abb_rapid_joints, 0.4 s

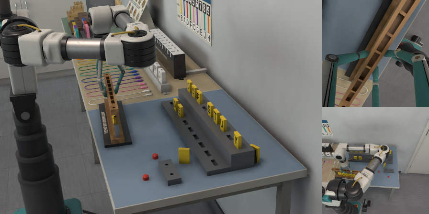R joints 92 32 -85 127 -89 94 99, 321 -28 141, 1 0 -100, -100 7 -1, 36, tips 0 -23 201, 21 13 200, -21 13 200. Torso joints 326. Base. Camera 141 -1666 813, 21 89 -42, 97 -25 -6
MoveAbsJ [91.7,31.5,-85.1,126.7,-89.2,94.1,99.3], vmax, fine, tool0;
g_MoveTo 35.7;
Set_thumb [0.0,-22.8,201.1];
Set_index [21.2,13.1,200.0];
Set_middle [-21.4,13.0,200.0];
Set_torso [325.8];
Set_base [0.0,0.0,0.0];

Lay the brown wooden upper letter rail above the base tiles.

MoveAbsJ [91.2,31.6,-85.3,126.6,-89.4,93.9,99.1], vmax, fine, tool0;
g_MoveTo 21.1;
Set_thumb [0.0,-9.7,197.6];
Set_index [17.1,3.4,198.0];
Set_middle [-18.1,4.3,197.9];
Set_base [-0.1,-0.1,0.0];
